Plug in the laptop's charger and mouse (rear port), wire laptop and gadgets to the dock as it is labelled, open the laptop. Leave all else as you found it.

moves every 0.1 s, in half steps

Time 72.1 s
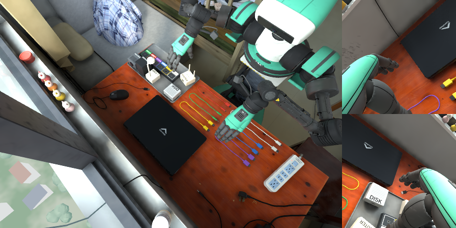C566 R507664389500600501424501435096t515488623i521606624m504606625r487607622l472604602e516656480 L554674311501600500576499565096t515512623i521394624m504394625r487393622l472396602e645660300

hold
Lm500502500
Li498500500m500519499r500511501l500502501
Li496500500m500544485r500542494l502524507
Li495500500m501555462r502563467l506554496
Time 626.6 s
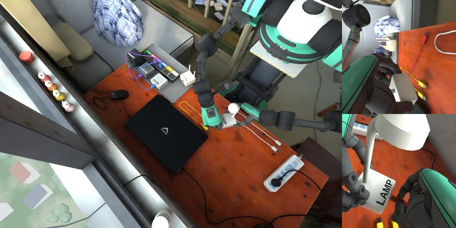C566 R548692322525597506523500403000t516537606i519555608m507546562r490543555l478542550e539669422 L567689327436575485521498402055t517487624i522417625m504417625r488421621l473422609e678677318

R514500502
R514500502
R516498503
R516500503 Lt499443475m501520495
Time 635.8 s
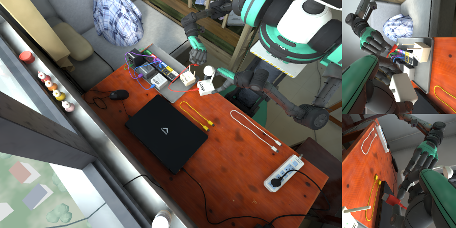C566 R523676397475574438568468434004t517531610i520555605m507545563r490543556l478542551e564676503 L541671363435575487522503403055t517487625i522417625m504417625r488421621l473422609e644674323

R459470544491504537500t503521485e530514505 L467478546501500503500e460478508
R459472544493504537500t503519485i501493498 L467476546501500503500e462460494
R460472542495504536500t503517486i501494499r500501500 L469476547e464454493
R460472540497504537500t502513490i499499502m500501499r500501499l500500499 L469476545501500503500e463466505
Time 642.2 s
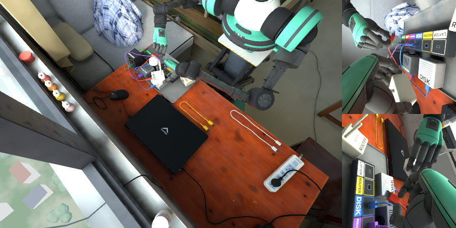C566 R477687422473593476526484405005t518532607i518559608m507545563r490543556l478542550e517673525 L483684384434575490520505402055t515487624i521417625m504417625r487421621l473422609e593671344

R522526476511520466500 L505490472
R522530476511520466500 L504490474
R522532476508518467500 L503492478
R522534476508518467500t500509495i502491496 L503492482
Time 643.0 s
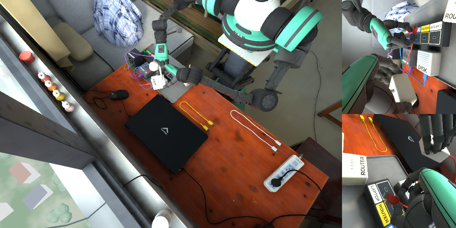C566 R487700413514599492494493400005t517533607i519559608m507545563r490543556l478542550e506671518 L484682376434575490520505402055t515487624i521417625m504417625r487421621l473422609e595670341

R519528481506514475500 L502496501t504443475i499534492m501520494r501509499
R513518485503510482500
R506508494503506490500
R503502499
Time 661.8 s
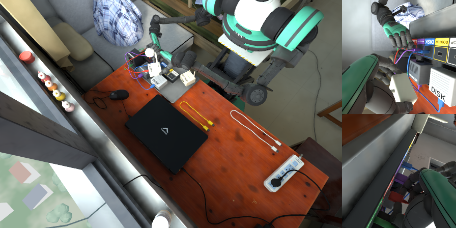C566 R456703435437539433574504433002t519535606i518559606m507545562r490543555l478542551e542695512 L478681396434574490520505402055t516487624i521417625m504417625r487421622l473422609e586670349

R501508498507496492500
R501508498507496492500
R500508500506498494500
R502508501506498495500
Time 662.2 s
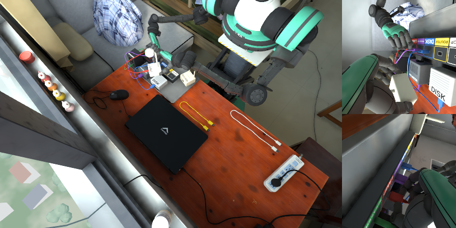C566 R456704435440545433575503434002t518535606i518559606m507545562r490543555l478542551e539693513 L478681396434574490520505402055t516487624i521417625m504417625r487421622l473422609e586670349

R502508501503500497500
hold
R502508501501500498500
hold
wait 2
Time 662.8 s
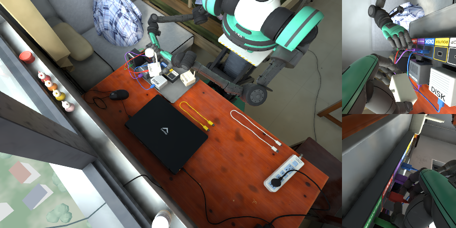C566 R456704435441546434576502434002t518535606i518559606m507545562r490543555l478542551e538693513 L478681396434574490520505402055t516487624i521417625m504417625r487421622l473422609e586670349

R500508500503500499500
R500510500503500497500
hold
R500510500501500496500
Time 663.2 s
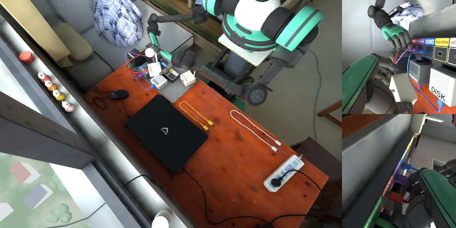C566 R456704435442548434576502434002t518535606i518559606m507545562r490543555l478542551e537693514 L478681396434574490520505402055t516487624i521417625m504417625r487421622l473422609e586670349

R500512500501498496500
hold
R500512500503500497500 Lt502443475
hold
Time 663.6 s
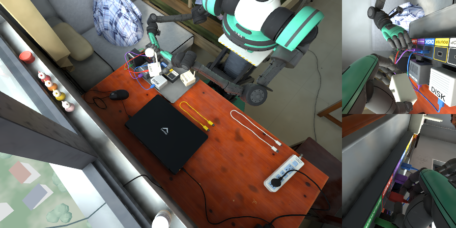C566 R456704435443549434576501435002t518536606i518560606m507545562r490543555l478542551e536692514 L478681396434574490520505402055t516487624i521417625m504417625r487421622l473422609e586670349

R502514501
R502514501501500496500
hold
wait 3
R501514503
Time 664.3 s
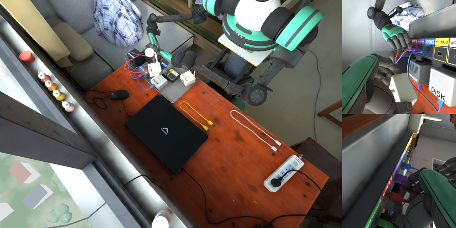C566 R456704435443550435576500435002t517536606i518560606m507545562r490543555l478542551e536692514 L478681396434574490520505402055t516487624i521417625m504417625r487421622l473422609e586670349

R501514503502502501500
hold
R501514503500502500500
R501514503500502500500
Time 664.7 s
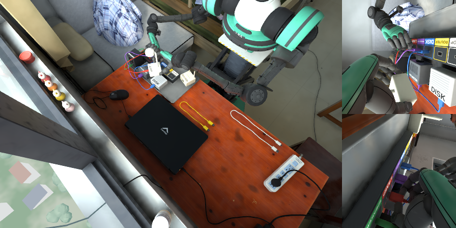C566 R456704435442550435575500434002t517536606i518560606m507545562r490543555l478542551e537692514 L478681396434574490520505402055t516487624i521417625m504417625r487421622l473422609e586670349

hold
R501514503501500503500
hold
hold
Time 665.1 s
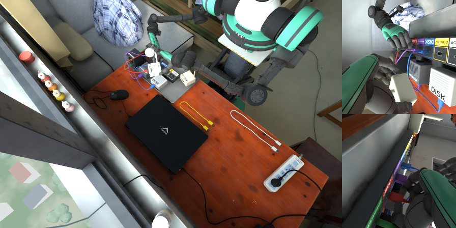C566 R456704435442549435575500434002t517536606i518560606m507545562r490543555l478542551e537693514 L478681396434574490520505402055t516487624i521417625m504417625r487421622l473422609e586670349

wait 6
R501510503t502515492i503485492
R499506502t500499500i500499500
R500504500i500501500
R500500500t500499500
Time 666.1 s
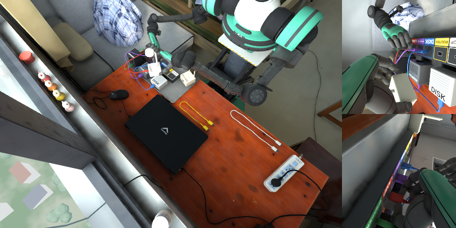C566 R456704435442549435575501433005t517534606i518561607m507545562r490543555l478542551e537693514 L478682396434575490520505402055t516487624i521417625m504417625r487421622l473422609e586670349

R500500500500500500500i500500499
hold
Rt500500499
R500500500
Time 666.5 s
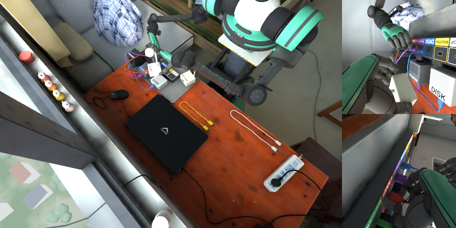C566 R456704435442549435575500434005t517533606i518561606m507545562r490543555l478542551e537692514 L478681396434574490520505402055t516487624i521417625m504417625r487421622l473422609e586670349

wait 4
R501500498
hold
hold
R501496498
R501492498500502500500
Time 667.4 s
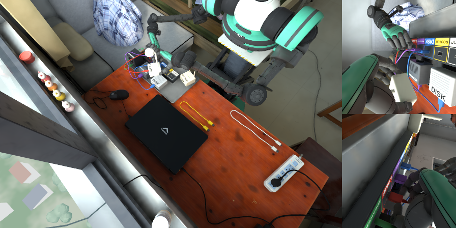C566 R456704435442549435575500434006t517533606i518561606m507545562r490543555l478542551e537692514 L478681397434575490520505402055t516487624i521417625m504417625r487421622l473422609e586670349

R500488500500504500500i500499500
R500486500
R500488500
R500492500500502500500
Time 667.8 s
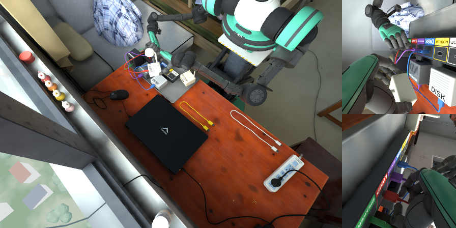C566 R456702435441549436574500432005t517533605i518561606m507545562r490543555l478542551e537692514 L478681396434575490520505402055t516487624i521417625m504417625r487421622l473422609e586670349

Rt500499500m500499503r500498502l501499502
Rt500499501i500501501m500499506r500499504l500499503
Rt500498501r500498507l500499503
Ri499502501m499500506l501498505
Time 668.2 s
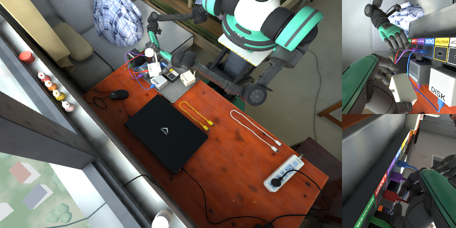C566 R456701435441550437573500432006t517532606i518561607m507544568r490541561l478541554e537692514 L478682396434575490520505402055t516487624i521417625m504417625r487421622l473422609e586670349

Rt500503501i500498501m499499507r500499507l501498506
Rt500505500i500496500
hold
Ri500495500
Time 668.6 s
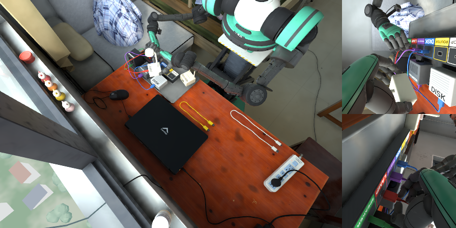C566 R456701435441550437573500432001t517536606i518559608m506543574r490540566l478539559e537692514 L478682396434575490520505402055t516487624i521417625m504417625r487421622l473422609e586670349

Ri500495500
Rt500501500i500500499
Rt500498500i500499499
Rt501500499i501497498m500500499r500500498l501500499
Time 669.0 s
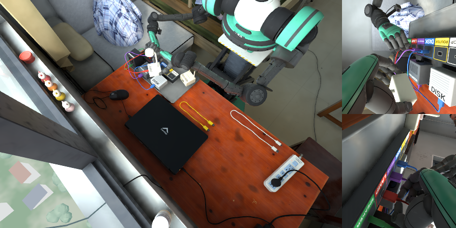C566 R456701435441550437573500432000t517536606i518557608m506543574r490540566l478539559e537692514 L478682396434575490520505402055t516487624i521417625m504417625r487421622l473422609e586670349

Rt501501498i501495498m500500497r500500497l501500497
Ri501496499
Rt500501499m500500497r500500497l500500497
Rt500502499i500497499m500500497r500500497
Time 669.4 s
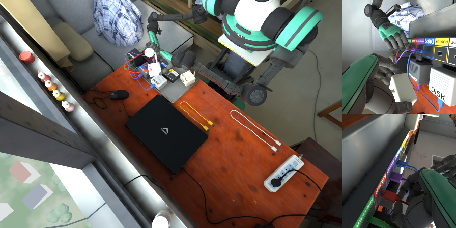C566 R456701434441550437573500432000t518536605i519555607m506543571r490540563l479539556e537692514 L478682396434575490520505402055t516487624i521417625m504417625r487421622l473422609e586670349

Rt500503499i500497499m500500497l500501498
Rt500504499i500496499m500500497r500500497l501501498
Rm500500497l501501498
Rt500506498i501495498m500500497r500501497l500501498
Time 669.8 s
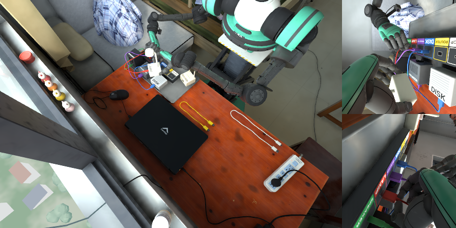C566 R456701435441550437573500432000t518537606i519554607m506543566r490540559l479540553e537692514 L478682396434575490520505402055t516487624i521417625m504417625r487421622l473422609e586670349

R502500501t501508496i502492496
R503500499t501509496m500501498r500501498l500501499
R503500499i501491495r500501498l500501499
R502502501m500501498l500501499
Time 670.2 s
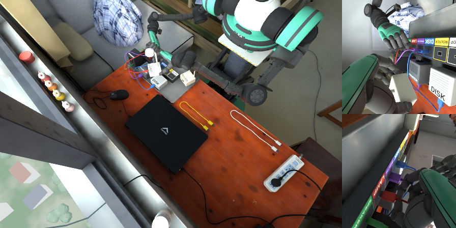C566 R456701434441550437573500432000t519538606i521553607m506544564r490542557l478542552e537692514 L478682396434574490520505402055t516487624i521417625m504417625r487421622l473422609e586670349

R501504503r500501499
R500504500r500501499
R500504500
R500506500
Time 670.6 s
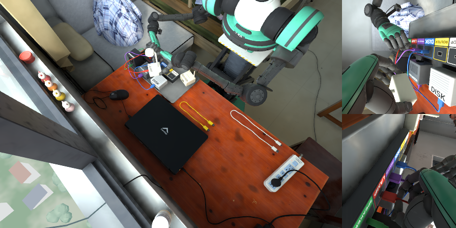C566 R456701434441549437573500432000t518538605i520553607m506544563r490543556l478542551e538692514 L478681396434574490520505402055t516487624i521417625m504417625r487421622l473422609e586670349

R499508502
hold
R499510502
R499512502
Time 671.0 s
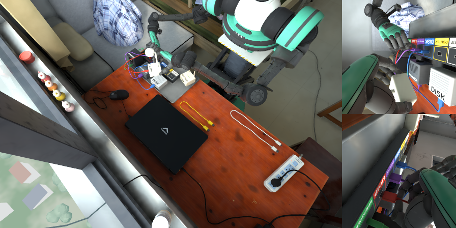C566 R456701434441549437573500432000t518539605i520553607m506544563r490543556l478542551e538692514 L478681396434574490520505402055t516487624i521417625m504417625r487421622l473422609e586670349

hold
R497512501
R497512501
hold
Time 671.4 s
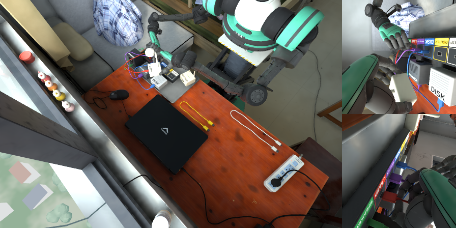C566 R456701434441549437573500432000t518539605i520553607m506544563r490543556l478542551e538692514 L478681396434574490520505402055t516487624i521417625m504417625r487421622l473422609e586670349

hold
R497512503
hold
hold
R495510503
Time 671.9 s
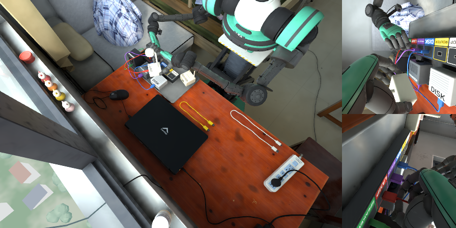C566 R456702434441550437573500432000t518539605i520553607m506544563r490543556l478542551e538692514 L478682396434574490520505402055t516487624i521417625m504417625r487421622l473422609e586670349

hold
hold
R497508503
R497510503
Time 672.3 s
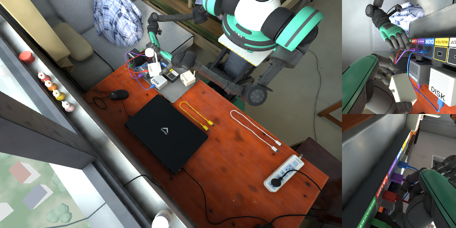C566 R456702434441549436573500432000t518539605i520553607m506544563r490543556l478542551e538692514 L478681396434574490520505402055t516487624i521417625m504417625r487421622l473422609e586670349

hold
R497510503
R497510503
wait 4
R497508503t501506497i501493497m500500501r500500501
R499504502t500501499i500499499m500499505r500499502l500500502
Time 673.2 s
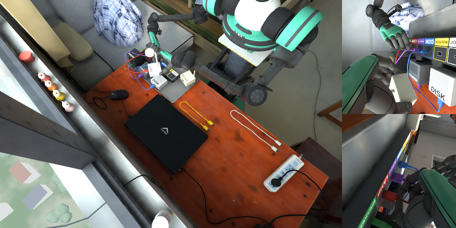C566 R456702434441549436573500432000t518539605i520553607m506544563r490543556l478542551e538692514 L478681396434574490520505402055t516487624i521417625m504417625r487421622l473422609e586670349

R499502502t500496500i499505500m500500506r500498505l501497505
R499500502t499494501i498508500m500498508r500498508l501497507
Rt499494501i498508501m500500506r500499507
Ri498506501m500500505l500500504
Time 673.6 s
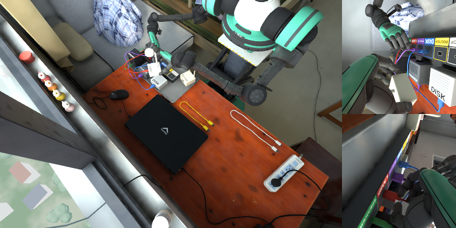C566 R456702435441550437573500432004t518533606i519561607m506543572r490540564l479539558e538692514 L478682397434575490520505402055t516487624i521417625m504417625r487421622l473422609e586670349

Rt500499500i499502500r500500502
Ri500499500
R500498500m500500501
R504494501500502500500t500496500i500503500 L503498499
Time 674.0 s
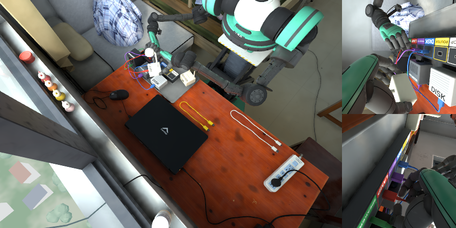C566 R456702435441550437573500432006t518532606i518562608m506543574r490540566l478539560e538692514 L478681396434575490520505402055t516487624i521417625m504417625r487421622l473422609e586670349

R516482509501504496500t500494501i499505500m500501501 L503498490
R527472513501508490500t500495500i499505500 L505498483
R530470505502514482500e515488519 L508498481
R526474491504518474500e505488516 L508498481500502500500
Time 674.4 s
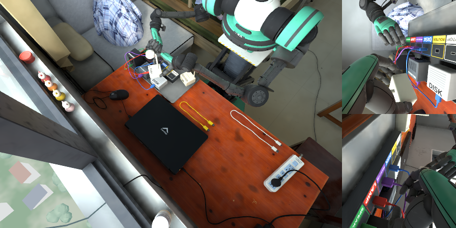C566 R461697436441556442567494426014t518527606i517567608m506544575r490540566l478539560e541691517 L479681393434574490520505402055t516487624i521417625m504417625r487421622l473422609e587670347

R520480483505520470500m500499500 L507500477
R517484480503522470500 L507500471
R515488478503522470500 L510500469497502501500
R512488474503522471500 L510498469
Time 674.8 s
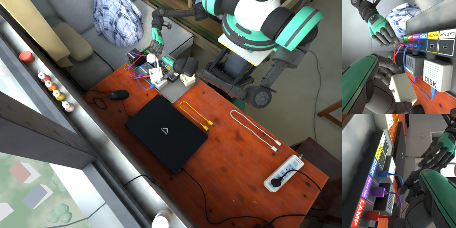C566 R464695432447571453552484416014t518526606i517568608m506543575r490540566l478539560e539690518 L481682387434574490519504402055t516487624i521417625m504417625r487421622l473422609e590670345

R510488474503522471500 L510500469
R512490474503522470500 L509500471
R510490474503522470500 L507498477
R510490474503522470500 L505498483500502500500
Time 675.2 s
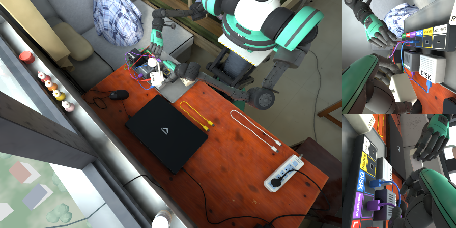C566 R467693427457582463534477409014t518526606i517568608m506543575r490540566l478539560e534689517 L482682382434574491518504402055t516487624i521417625m504417625r487421622l473422609e592670343

R510490476503522470500 L505500485
R510490476503522470500 L504498487
R510490474503520470500 L503498490
R510490474503520471500
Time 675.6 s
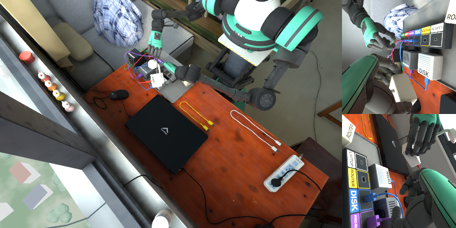C566 R469691422471591472514475404014t518526606i517568608m506543575r490540566l478539560e527688515 L483682379434575491518504402055t516487624i521417625m504417625r487421622l473422609e593670343

R510492476503522471500
R510492476503522470500
R510492476503522470500
R510492476503522470500
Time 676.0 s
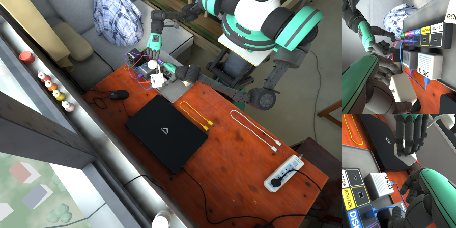C566 R472690418485596477495476403014t518526606i517568608m506543575r490540566l478539560e521688512 L483682379434575491518504402055t516487624i521417625m504417625r487421622l473422609e593670343

R510492476503522470500
R510492476503522470500
R510492476503522471500
R509492478503522471500
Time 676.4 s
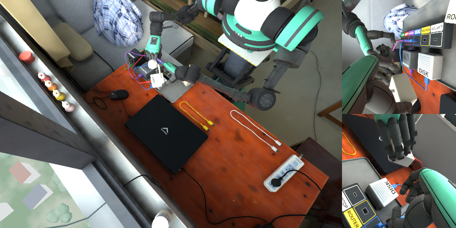C566 R475689412506598481473483405014t518526606i517568608m506543575r490540566l478539560e515687507 L483682379434575491518504402055t516487624i521417625m504417625r487421622l473422609e593670343

R507492477503522470500
R508492475503522470500
R510492476503522470500
R511494478503520471500
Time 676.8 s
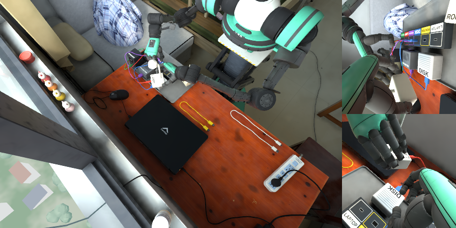C566 R477687407524595482455494411014t518526606i517568608m506543575r490540566l478539560e510687501 L483682379434575491518504402055t516487624i521417625m504417625r487421622l473422609e593670343

R507494483503516478500
R504496487503512484500
hold
hold
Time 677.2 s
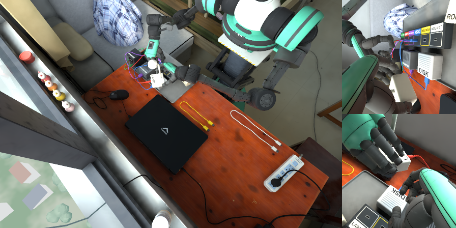C566 R478687405532593481449500414014t518526606i517568608m506543575r490540566l478539560e508687497 L483682379434575491518504402055t516487624i521417625m504417625r487421622l473422609e593670343

hold
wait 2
B501497498
B502488493
B504475487
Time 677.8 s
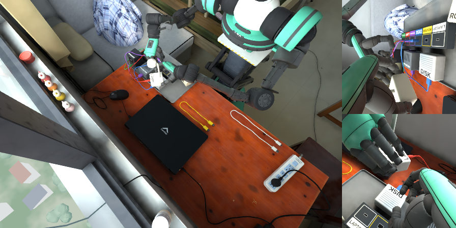C566 R476687407531593481448500415014t518526606i517568608m506543575r490540566l478539560e507688499 L480682382433574492516504401055t516487624i521417625m504417625r487421622l473422609e591670344

B506462481
R493502508 B508452475
B508445470
B509440467
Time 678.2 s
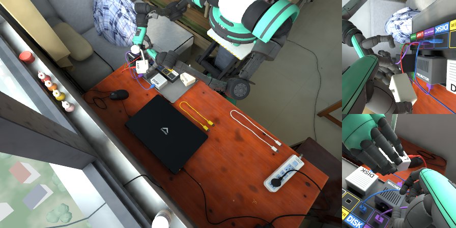C566 R456687430530593479442500419014t518526606i517568608m506543575r490540566l478539560e496688517 L458682405433575497509504400055t516487624i521417625m504417625r487421622l473422609e569670356

B509437466
B510437467
L501498503 B509440468
B508445470
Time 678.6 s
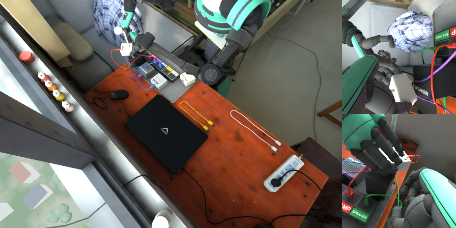C566 R434687461528593476434500425014t518526606i517568608m506543575r490540566l478539560e482688543 L434683435434575503499504400055t516487624i521417625m504417625r487421622l473422609e539670376

B507452474
B506462480
B504474486
B502487492
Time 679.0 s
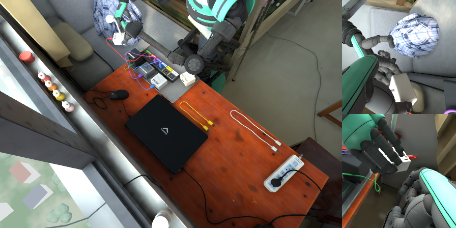C566 R423687479527593474430500429014t518526606i517568608m506543575r490540566l478539560e475688560 L422683454434575507494503400055t516487624i521417625m504417625r487421622l473422609e522670390

hold
hold
hold
hold
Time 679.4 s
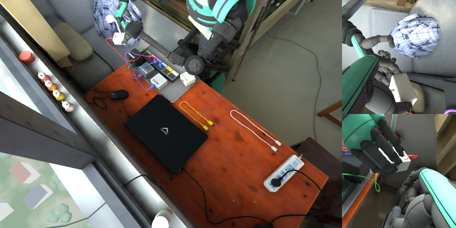C566 R424687478526593474430500429014t518526606i517568608m506543575r490540566l478539560e475688561 L423682453434574507494504400055t516487624i521417625m504417625r487421622l473422609e521670391

hold
hold
hold
L502498494
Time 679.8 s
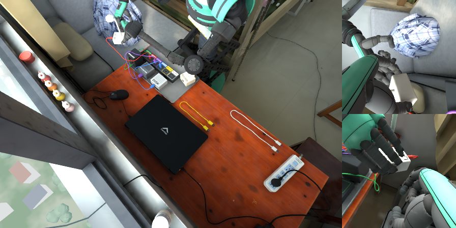C566 R424687479527593474430500429014t518526606i517568608m506543575r490540566l478539560e475688561 L422682453434575507494504400055t516487624i521417625m504417625r487421622l473422609e521670391

R502504501 L502498473
R500508500 L503500444499502502500
R501510498 L503502415497504501500
R503510499 L505502397497506501500
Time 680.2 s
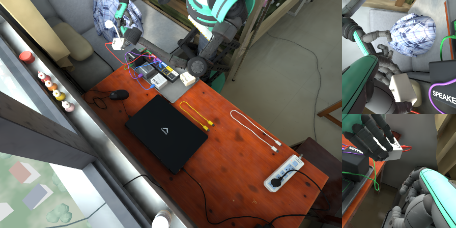C566 R424688479527593474430500429014t518526606i517568608m506543575r490540566l478539560e476688562 L423683443434574508492503400055t516487624i521417625m504417625r487421622l473422609e524669387

R503510499 L505502389497506501500
R502510501 L505502389497506501500
L505504390497506501500
R500502500 L503506390497506501500
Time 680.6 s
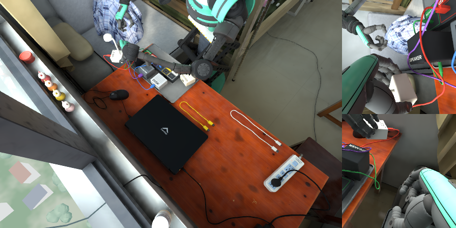C566 R424690479527593474430500429014t518526606i517568608m506543575r490540566l478539560e477688562 L424684417433574510487502401055t516487624i521417625m504417625r487421622l473422609e529667381

L504518394497504501500
L504532407497504501500
L504546440
L501546475
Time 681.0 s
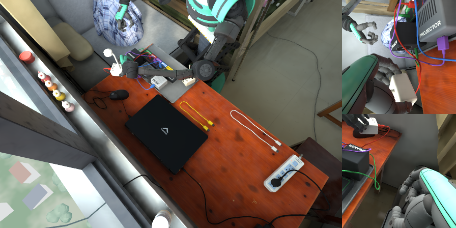C566 R424690478527593474430500429014t518526606i517568608m506543575r490540566l478539560e477688562 L425692400433573511484501401055t516487624i521417625m504417625r487421622l473422609e531666380

L501530498
L501510503
hold
hold
hold
